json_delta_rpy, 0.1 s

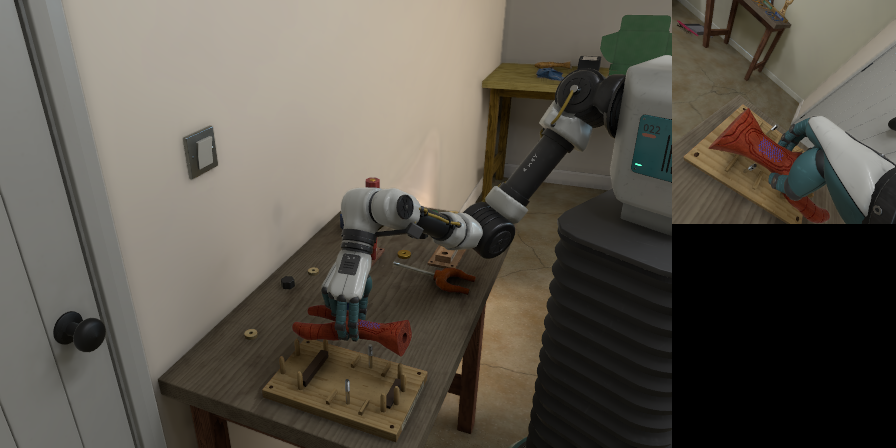R 567 -255 118, 2 4 -100, 86 51 4, 38, tips 16 20 124, 23 71 125, 6 74 125, -10 42 56, -22 42 51. Base. Camera 1091 422 755, -52 -73 -44, -80 60 -4

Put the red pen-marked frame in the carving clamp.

{"arm": {"position": {"x": 11.2, "y": 4.1, "z": -3.9}, "rotation": {"roll": -0.2, "pitch": 0.1, "yaw": -1.3}, "grip": 0.25}}
